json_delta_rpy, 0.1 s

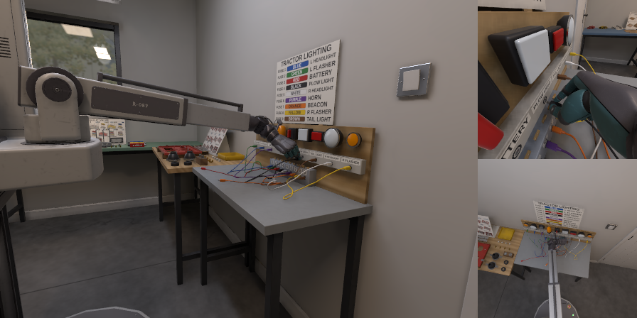R 924 -59 902, 62 -10 -78, -16 -99 0, 0, tips 18 42 121, 16 63 122, 7 32 69, -8 29 64, -17 31 56. Base. Camera 88 -805 1074, 56 81 -17, 83 -56 2

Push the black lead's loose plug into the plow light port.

{"arm": {"thumb": {"thumb_x": 0.1, "thumb_y": -2.2, "thumb_z": 1.1}, "index": {"index_x": 0.0, "index_y": 2.9, "index_z": 1.0}}}
